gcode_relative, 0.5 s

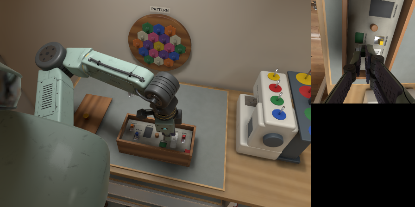R 494 -218 135, 13 -8 -99, 98 12 12, 7. Base. Camera 70 -277 788, 64 15 -76, 23 -97 0

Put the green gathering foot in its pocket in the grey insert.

G91 G1 X-4.3 Y7.8 Z-0.8 A-0.2 B-0.4 C-4.3 S0.5
